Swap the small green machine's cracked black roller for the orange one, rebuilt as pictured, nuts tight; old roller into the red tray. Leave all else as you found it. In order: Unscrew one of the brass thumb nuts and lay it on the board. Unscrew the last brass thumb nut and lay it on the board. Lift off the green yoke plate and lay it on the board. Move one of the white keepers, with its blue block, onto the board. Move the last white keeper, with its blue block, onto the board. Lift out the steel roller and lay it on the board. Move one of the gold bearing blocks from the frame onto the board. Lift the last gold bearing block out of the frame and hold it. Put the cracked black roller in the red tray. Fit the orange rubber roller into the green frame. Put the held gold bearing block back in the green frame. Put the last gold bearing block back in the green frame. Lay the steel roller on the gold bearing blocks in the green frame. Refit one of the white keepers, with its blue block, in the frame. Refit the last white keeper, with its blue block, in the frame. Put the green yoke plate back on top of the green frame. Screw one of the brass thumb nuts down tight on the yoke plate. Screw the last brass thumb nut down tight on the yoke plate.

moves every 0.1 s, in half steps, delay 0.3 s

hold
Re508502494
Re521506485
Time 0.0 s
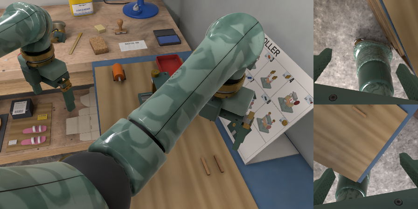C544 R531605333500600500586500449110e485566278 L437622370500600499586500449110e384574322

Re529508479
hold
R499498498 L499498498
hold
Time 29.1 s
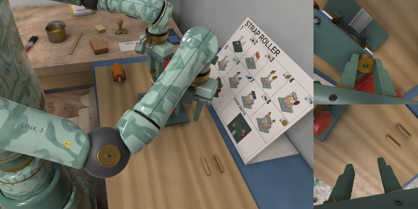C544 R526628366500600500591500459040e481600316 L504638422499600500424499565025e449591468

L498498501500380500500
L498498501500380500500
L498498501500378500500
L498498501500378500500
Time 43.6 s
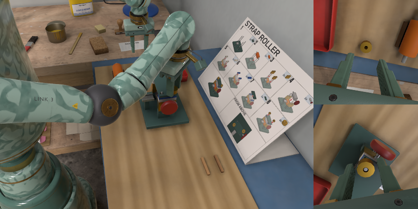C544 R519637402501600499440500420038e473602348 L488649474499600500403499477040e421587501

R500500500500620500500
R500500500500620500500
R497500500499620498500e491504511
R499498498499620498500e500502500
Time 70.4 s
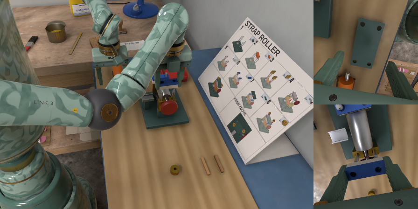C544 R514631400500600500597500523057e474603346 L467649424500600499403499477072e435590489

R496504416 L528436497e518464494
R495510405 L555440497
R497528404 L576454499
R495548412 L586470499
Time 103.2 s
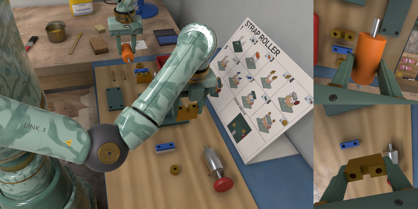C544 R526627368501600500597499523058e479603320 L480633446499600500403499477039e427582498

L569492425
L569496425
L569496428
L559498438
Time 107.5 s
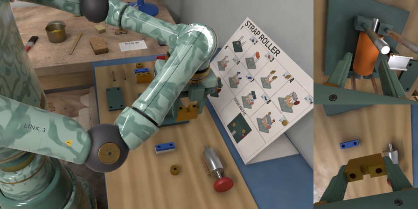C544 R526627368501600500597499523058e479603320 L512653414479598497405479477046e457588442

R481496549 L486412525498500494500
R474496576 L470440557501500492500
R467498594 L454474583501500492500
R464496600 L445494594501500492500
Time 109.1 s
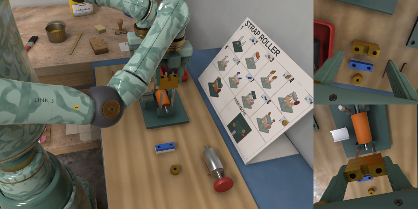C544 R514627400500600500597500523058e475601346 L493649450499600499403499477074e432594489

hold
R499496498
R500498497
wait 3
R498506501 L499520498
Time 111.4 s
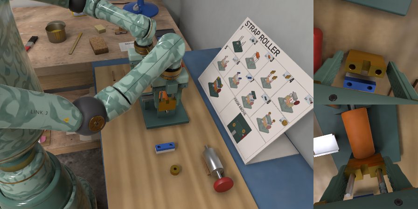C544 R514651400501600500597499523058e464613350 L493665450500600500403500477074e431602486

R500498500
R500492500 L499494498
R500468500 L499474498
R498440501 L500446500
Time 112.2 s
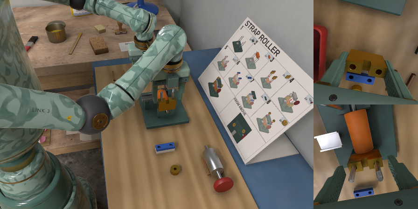C544 R514643400501600500597499523072e466611349 L493658450500600500403500477058e431600487

R553474420498500501500e535472442 L530412446
R558492413497500500500 L540430429
R560498412497502500500 L546454417
R558500413497502500500 L546476414
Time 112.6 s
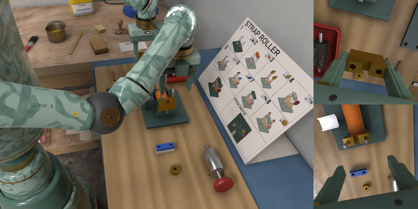C544 R521629391501600499597499523072e475602342 L496637445500600500403500476058e436588488

R559502415496500498500 L538490430
R559508415496500498484 L528496450
R556520417496500498500 L513498473
R551534424496500498500 L503498490
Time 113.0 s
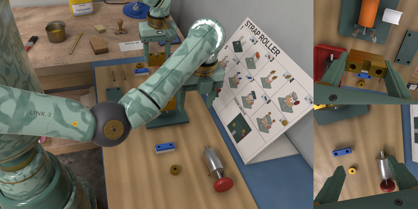C544 R534629373501600497598500522072e480599332 L506629428499600500403499477058e449581474

R540556439496500498500e492512513
R528572457496500498500
R512570479496500498500
R504552495e488520521
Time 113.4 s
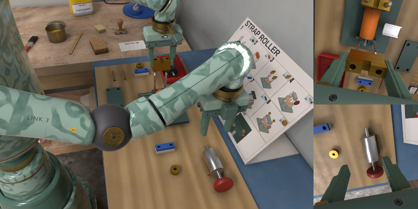C544 R546634356501600495597500522056e481597328 L509629423500600500403500477058e452581468

R498528501e490516517
R498510501e495506506
hold
hold
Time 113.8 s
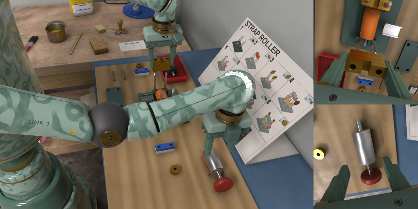C544 R548647352501600493597500522056e479600333 L509629423500600500403500477058e452581468

R498520501499500498500 L498506501
R498544501496502498500 L498514501
R497560500 L498520501
R499562498 L500520500
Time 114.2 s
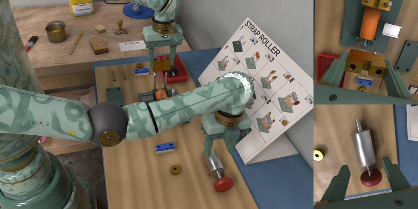C544 R549648352502600493597499522056e479601333 L509629423500600500403500477058e452581468

R499552498499500498500 L499530498
R500536497 L499542498
R502518499 L498560501
R500504500499500498500 L498570501
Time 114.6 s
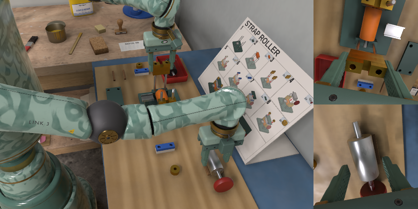C544 R548661352502600491598500522056e477602336 L509634423500600500403500477058e452583468

R498498501 L497564500
L497548500
L499524498
L500506500
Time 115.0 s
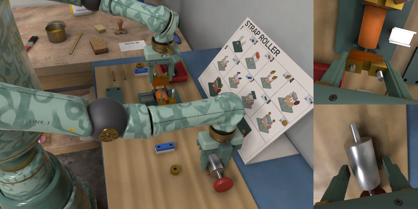C544 R549664351503599490598499522056e478601337 L509648424499600500403499477058e450591466

hold
hold
R498498501504500502500
R497498500508500501500
R499498498
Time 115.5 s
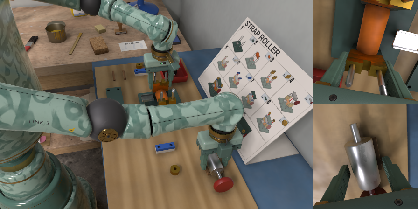C544 R549664352503599490598499522056e477602337 L509653423500600500403500477058e449594465

R499498498503500500500 L497498500
hold
hold
R499498498500500500472 L499500498500500500514
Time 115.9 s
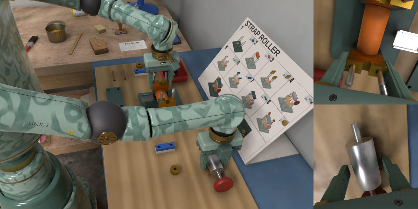C544 R548665352502600494598499521056e477603336 L509653424500600500403500477058e449594465

hold
R500500500
L498500501
R500496500 L498494501
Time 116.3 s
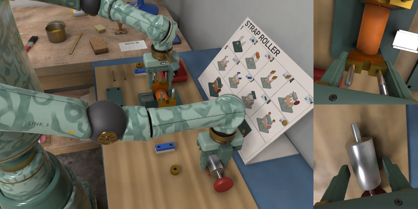C544 R548664352502600494598499521051e477602336 L509653423500600500403500477072e449594465

R500476500 L500472500
R498448501 L500442500
R496412505 L496418501
R491396514502498499500 L492408506
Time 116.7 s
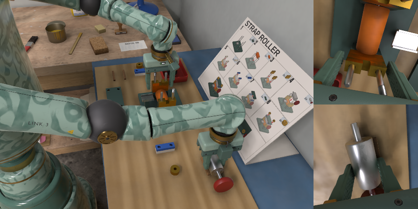C544 R548664352502600494598499521039e477602336 L508652423500600500403500477072e449594465

R480398534503498500500 L484422532
R470408551 L472444560
R459424567501500502500e506490501 L462470580
R452438580 L456490589
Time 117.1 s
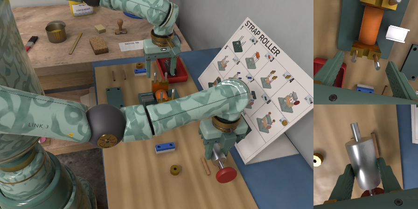C544 R548650353502600495598499522039e477604334 L508637424500600500403500477072e451586468

R446454586503500500500 L455502592
R444462590 L455508592500500503503e440516564
R443468591503498500500 L458522588e438524555
R444474593 L460540578e443522547
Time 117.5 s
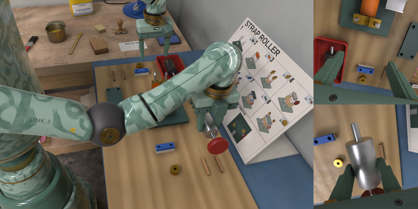C544 R540635366501600496598500522039e477603335 L501630439500600500403500477072e443582482

R442482594 L471560558e452532530
R444490593503500500500e480496551 L480574537
R444492590e479494552 L490566517502500499500
R445492584503500500500e479492550 L496548505
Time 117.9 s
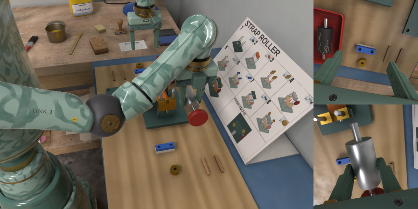C544 R528630384501600498598499522039e475602342 L493634457499600499403499477075e431586494

R456492569e484488539 L497526500
R468492548e487490529
R483494525e492494516
Re498496504
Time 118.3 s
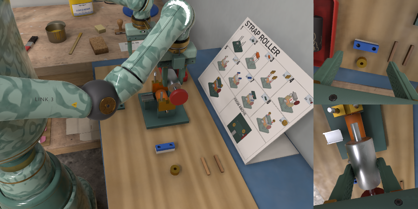C544 R516629404501600499598499522039e471602353 L490648462499600500403499477075e426593495

hold
hold
R499518498 L499524498
R499542498 L499552498
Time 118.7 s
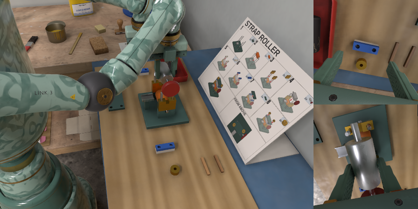C544 R512629410501600500598499522039e469601357 L490649462500600500403500477075e426594495

R499556498 L499570498
R500554500 L498574501
R497544500 L497562500
R497532500 L497544500
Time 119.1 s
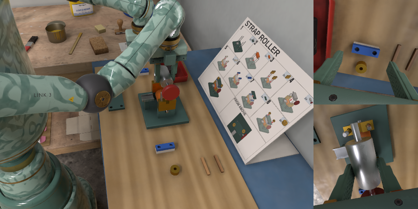C544 R512634410501600500598499522039e466603358 L490655462499600500403499477075e425597494

R499526498e491508501 L497522500
R498522501e496506501
R499512498e497502500
Re498500501
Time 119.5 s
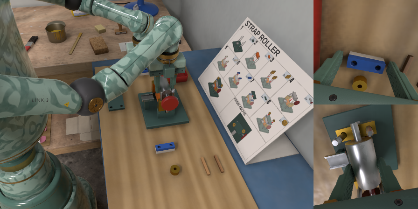C544 R512645410501600500598499522039e461608360 L490668462499600500403499477075e425603490

L500500500
hold
R497502500500500500515 L499498498500500500471
hold
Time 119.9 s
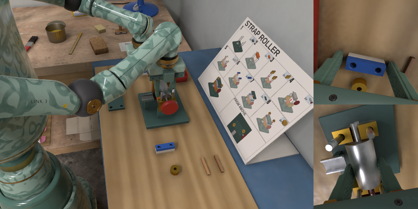C544 R512648410501600500597499522039e460609361 L490669462500600500403500477075e424603490

hold
R500500500
R500494500 L500494500
R500466500 L500474500
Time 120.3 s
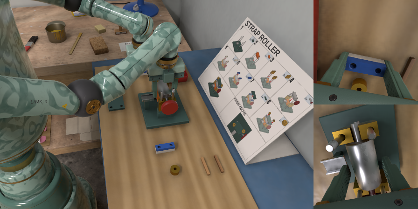C544 R512649410501600500597499522054e460609361 L490669462500600500403500477058e424603490

R498434497 L500448500
R498412487498500501500e543470471 L500420497
R500408470e558464450 L503402490
R504436438500500500500e564478411 L510396476
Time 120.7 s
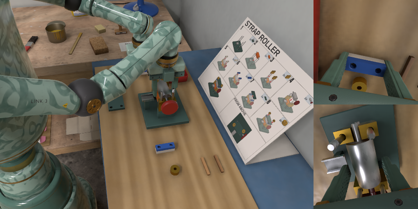C544 R512646410501600500598499522054e461608361 L490667462500600500403500477058e425602491

R502470407e559494378 L516404461
R499494387e545502368 L526418441
R498504385501500504520e527506377 L534434424
R498516388 L540456412
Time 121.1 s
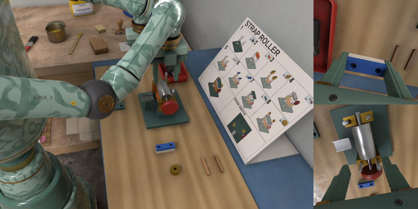C544 R512629404502600499598498522054e472603350 L491648460500600500403500477058e427594494

R501532396 L542474408
R500558418 L542486405
R500578443 L540494409
R499574471498498501500 L533498426
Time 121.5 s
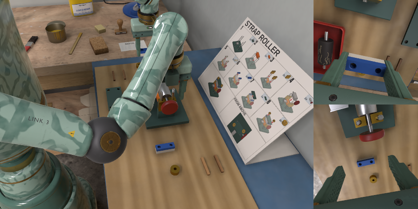C544 R513630380502600500598498522074e478605323 L498634445499600500403499477058e439586486

R497558490 L522498449
R497532500 L511498475
hold
hold
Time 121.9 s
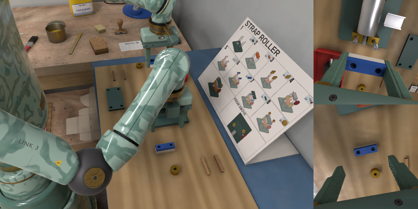C544 R513644368500600500597500523074e470616315 L507633427499600500403499477058e450584470

hold
R502526499 L502508499
R502554499 L500516497
R499572498 L499522498
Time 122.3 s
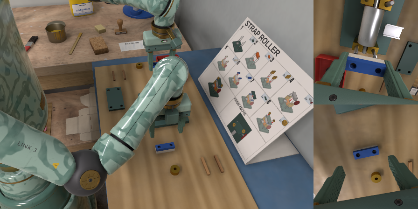C544 R513648368500600500597500523074e468619316 L508632423500600500403500477058e452584467

R499574498e451544535 L500522500
R499564498e454538539 L500528500
R497546500e466524528 L497534500499500498500
R498524501e482510513 L499542498
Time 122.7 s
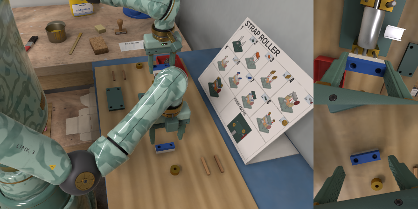C544 R513657367500600500597500523074e463624319 L509635423500600500403500477058e451585467

L500542500
R500500500 L500526500
hold
hold
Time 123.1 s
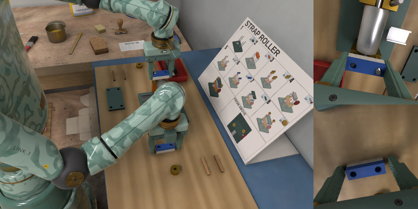C544 R513668367500600500597500523074e456629325 L509643423500600499403500477058e450590466

R500500500500500500472 L499502498500500500515
hold
hold
hold
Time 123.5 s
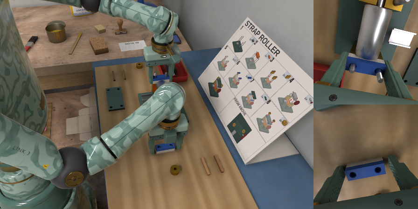C544 R513668367501600500597500523074e456629325 L509646423500600499403500477058e450592466

R497484500 L498482501
R497458500 L500454503
R501428502 L490430503
R501404504 L470422502
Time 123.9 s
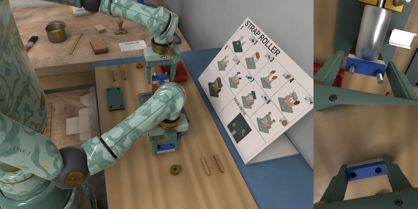C544 R513668367500600500597500523057e456629325 L509646423500600499403500477073e450592465

R499392516 L442438502
R499392533 L415466502
R500406554 L400492501
R502426578 L394502500e465502550
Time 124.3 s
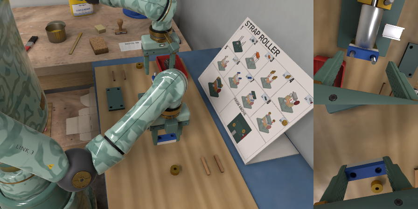C544 R513654368501600500597499523057e463624321 L506634423500600499403500477073e450585470

R504448594 L395514502e465512543
R504470604 L398528503
R502488595e493476592 L414548501
R503496575e487482574 L440570499
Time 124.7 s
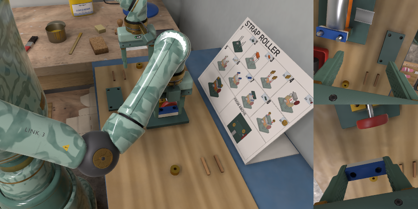C544 R513635379501600499597500523057e475609325 L487630423501600499403501477073e444582482

R501498546 L466576498
R501500519 L484564499
R501500504 L494540499
L497516500
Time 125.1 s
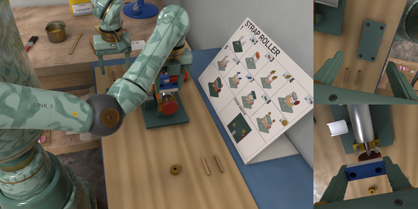C544 R514631398500600499597500523057e475603343 L469640423501600499403500477073e436589488

L500502500
hold
hold
hold
